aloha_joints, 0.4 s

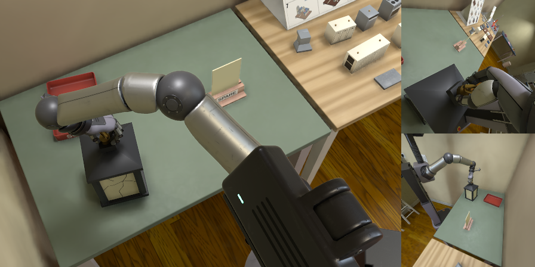R joints 129 27 17 70 -50 -92 152, 503 -324 1054, 7 5 -100, -79 -61 -9, 23, tips 13 21 105, 18 56 105, 3 56 105, -10 52 102. Torso joints 837. Base. Camera 158 178 2002, 10 -50 -86, -98 -18 -1
[2.243, 0.463, 0.297, 1.228, -0.869, -1.602, 2.655, 0.28, 0.013, 0.021, 0.105, 0.018, 0.056, 0.105, 0.003, 0.056, 0.105, -0.010, 0.052, 0.102, 0.837, 0.000, 0.000, 0.000]

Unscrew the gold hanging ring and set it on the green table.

[2.400, 0.535, 0.291, 1.540, -1.188, -1.363, 2.302, 0.05, 0.013, 0.034, 0.102, 0.017, 0.050, 0.104, 0.003, 0.051, 0.104, -0.010, 0.050, 0.102, 0.836, 0.000, 0.000, 0.000]
